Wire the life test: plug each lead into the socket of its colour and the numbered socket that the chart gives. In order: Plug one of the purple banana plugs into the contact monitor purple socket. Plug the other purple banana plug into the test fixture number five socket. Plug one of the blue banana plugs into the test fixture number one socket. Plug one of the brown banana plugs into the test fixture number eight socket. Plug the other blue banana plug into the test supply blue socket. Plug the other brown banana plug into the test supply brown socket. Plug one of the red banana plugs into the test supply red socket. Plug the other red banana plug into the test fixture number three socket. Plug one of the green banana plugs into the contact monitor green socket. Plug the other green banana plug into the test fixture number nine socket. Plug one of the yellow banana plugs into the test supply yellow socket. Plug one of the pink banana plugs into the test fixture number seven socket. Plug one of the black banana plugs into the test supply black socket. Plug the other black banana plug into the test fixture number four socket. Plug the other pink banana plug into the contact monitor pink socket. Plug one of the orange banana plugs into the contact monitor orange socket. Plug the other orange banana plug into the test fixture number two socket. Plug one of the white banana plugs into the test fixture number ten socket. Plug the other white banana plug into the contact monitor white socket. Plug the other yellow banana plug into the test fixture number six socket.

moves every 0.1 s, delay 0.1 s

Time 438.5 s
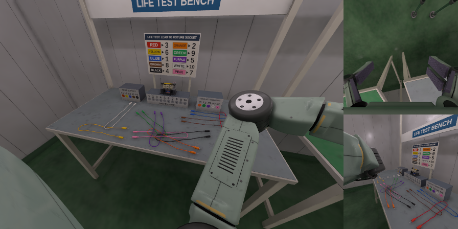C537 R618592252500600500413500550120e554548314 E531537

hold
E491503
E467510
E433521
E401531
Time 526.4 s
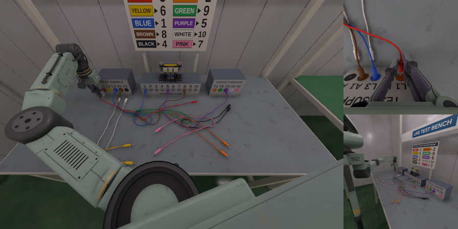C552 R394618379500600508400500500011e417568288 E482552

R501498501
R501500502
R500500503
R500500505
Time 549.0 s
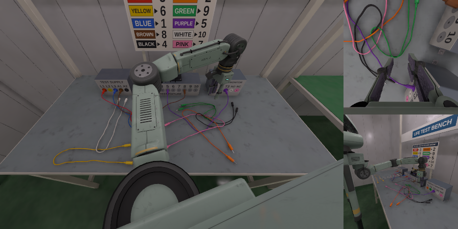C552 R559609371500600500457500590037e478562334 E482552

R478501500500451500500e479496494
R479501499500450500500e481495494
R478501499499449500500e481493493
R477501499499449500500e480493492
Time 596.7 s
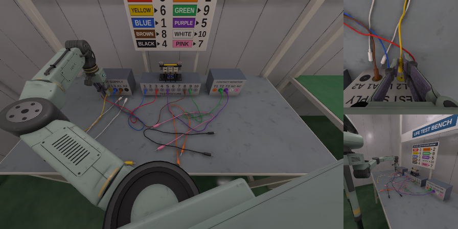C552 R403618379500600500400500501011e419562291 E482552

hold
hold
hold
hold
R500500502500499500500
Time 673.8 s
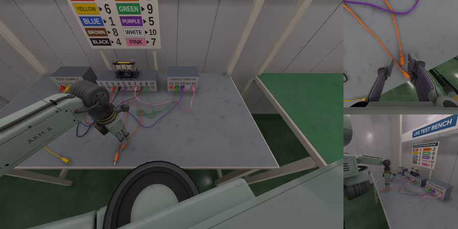C552 R446617307500600500582500443034e415547222 E482552

R501527498500505500500
R500522499
R500514500500501500473
R500507500
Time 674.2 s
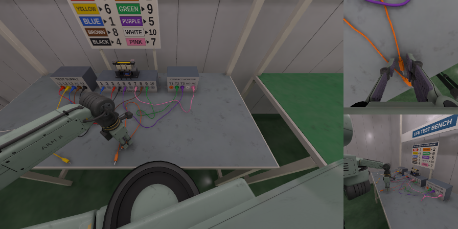C552 R446627306500600500579500439027e413551223 E482552

R500504500
hold
hold
R500493500
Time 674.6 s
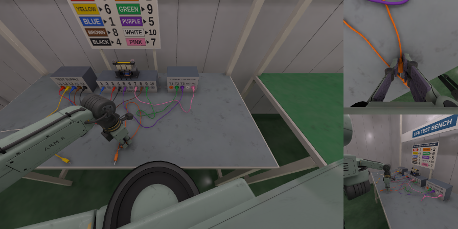C552 R446628306500600500579500439012e413552224 E482552

R500483500500501500500
R503470503500504500500e505486500
R507461507500509500500e505483507
R515467516500518500500
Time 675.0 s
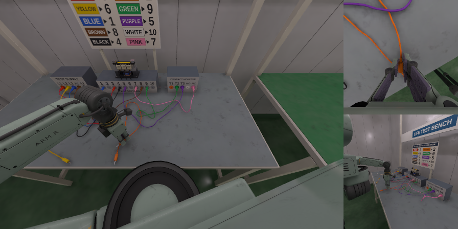C552 R447619307500600500577501436011e414549223 E482552

R522476524499528500500
R527486530499535500500
R529492531500537500500
R531493532501539500500e497504552
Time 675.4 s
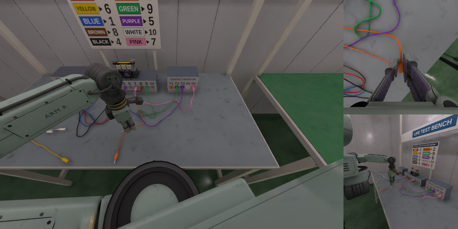C552 R457609317500600499544500410011e412546237 E482552

R531493533500539500500e500503553
R530494533500539500500e503505552
R530494533500539499500e506507551
R530495533501539499500e510508550
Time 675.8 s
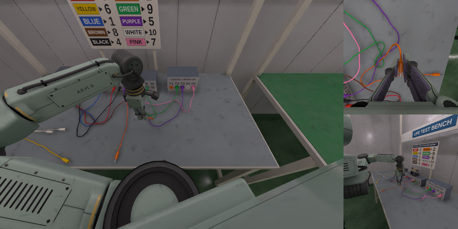C552 R471606333500600499480499402011e413549265 E482552

R529496533501537500500e512509548
R529498536501538500500e516509549
R528500538500537500500e519508548
R527503540500537500500e521510546
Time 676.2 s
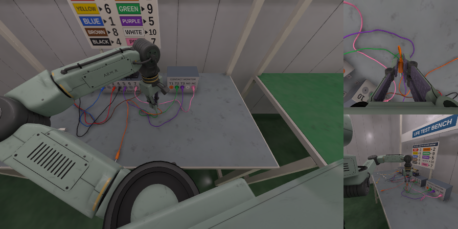C552 R482605347500600500436500423011e417552281 E482552

R526504540501535500500e522511542
R525505540501534500500e524511539
R524506541502534500500e526511537
R521509541502530500500e526511533
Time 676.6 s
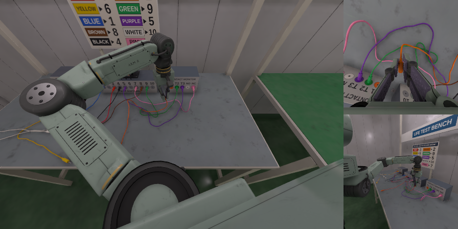C552 R493607364500600499406499465011e427556300 E482552

R518513540501525500500e525511529
R512517536501517500500e521512523
R506519531501510500500e516512517
R502516523e510509510
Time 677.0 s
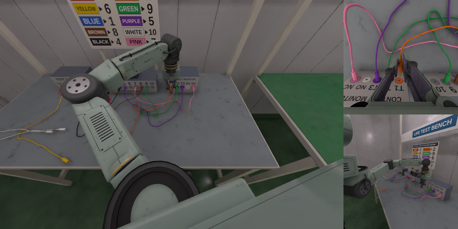C552 R500613380499600500400499497011e438561313 E482552

R500512516501501500500
R499507508
hold
hold
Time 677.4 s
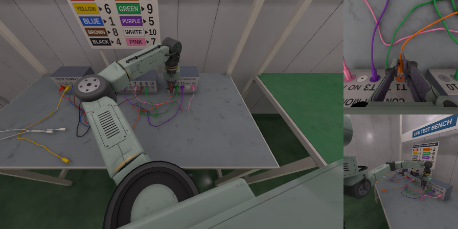C552 R500617386499600500400499500011e442564317 E482552

hold
hold
R500500501
R499500503500499499500
R499500504
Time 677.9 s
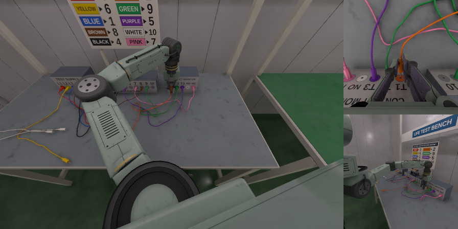C552 R500617386500600501400500499011e442564317 E482552

R500500505
R501500506
R500500506
R500500506
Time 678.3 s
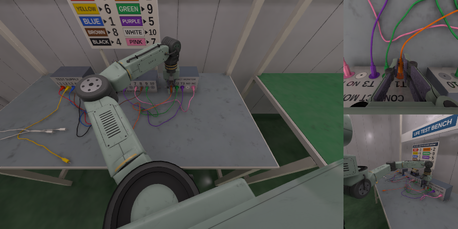C552 R500617388500600500400500499011e443565318 E482552

R500500507
R500500508
R500500508
R500500509
